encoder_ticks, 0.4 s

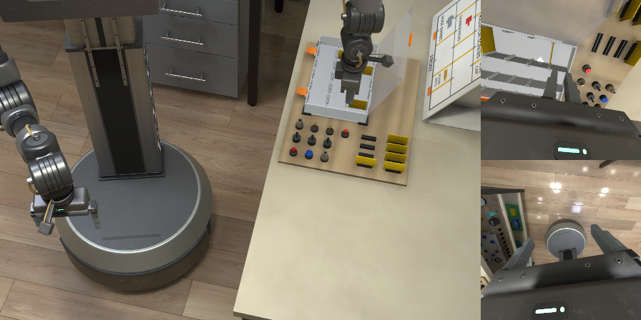R joints 25 -10 -26 87 7 -114 21, 519 -53 157, 0 0 -100, 0 -100 0, 110. L joints 19 96 -92 100 -16 -8 -17, 140 658 89, 2 5 -100, 95 -30 0, 15. Torso joints 888. Base. Camera 1341 258 1554, -57 5 -82, 8 100 1
2335,1938,1757,3034,2123,755,2287,110,2267,3135,997,3187,1866,1962,1859,15,888,0,0,2048

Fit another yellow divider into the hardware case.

2336,1937,1758,3034,2123,755,2287,110,2366,3048,1146,3089,1617,1978,1869,15,888,0,0,2048
